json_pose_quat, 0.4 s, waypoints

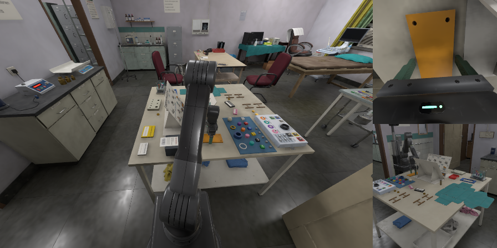R 535 -217 16, 0 0 -100, 100 -7 0, 96. Base. Head -4 40. Camera -83 -7 674, 76 -5 -65, -7 -100 0
{"arm": {"position": [0.535, -0.217, 0.016], "rotation": [0.001, 0.730, 0.683, -0.002], "gripper": 0.096}, "base": [0.000, 0.000, 0.000], "head": [-0.070, 0.700]}

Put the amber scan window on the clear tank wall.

{"arm": {"position": [0.535, -0.216, 0.012], "gripper": 0.056}, "head": [-0.068, 0.699]}
